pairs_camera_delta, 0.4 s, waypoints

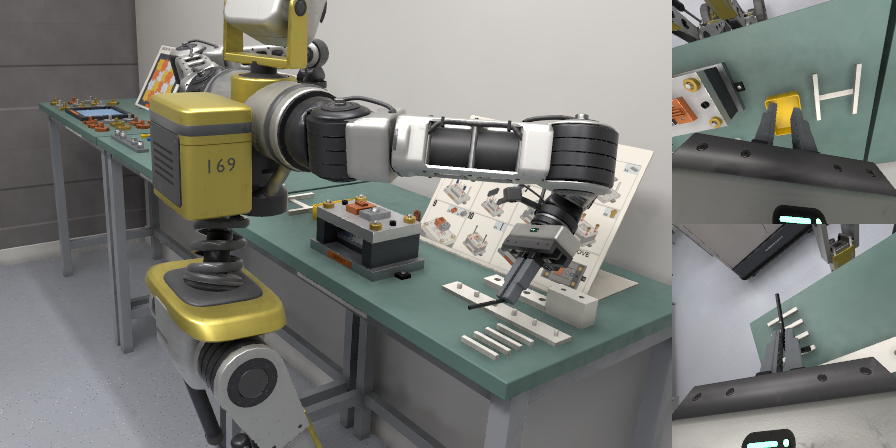R 266 108 1017, -58 79 -22, -40 -4 91, 6. L -60 -166 1473, -4 95 31, -16 -31 94, 21. Base. Camera 488, 4 -95 -32

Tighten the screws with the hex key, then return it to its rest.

R: position x=+11 y=+43 z=-8 rotation rx=+7.5 ry=-12.4 rz=+2.6 grip=-5 | L: position x=+0 y=-1 z=+0 | base forward=+0 left=+0 turn_left=+0.0
